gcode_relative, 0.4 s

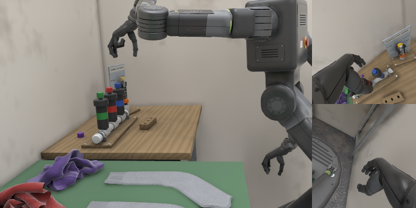R 59 -280 477, 0 0 -100, 100 0 0, 40, tips 15 20 124, 21 74 126, 4 75 125, -12 75 122, -28 77 109. L 560 186 1103, 0 0 -100, -96 -27 0, 70, tips 15 -4 124, 23 -89 126, 6 -89 125, -10 -41 66, -21 -39 60. Base. Camera -281 1353 1180, 51 -84 -20, -86 -51 -6

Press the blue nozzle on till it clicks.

T1 G91 G1 X0.0 Y0.0 Z0.0 A0.0 B0.0 C0.0 S39.7
T2 G91 G1 X-0.5 Y0.1 Z-0.2 A0.0 B0.0 C0.0 S70.6
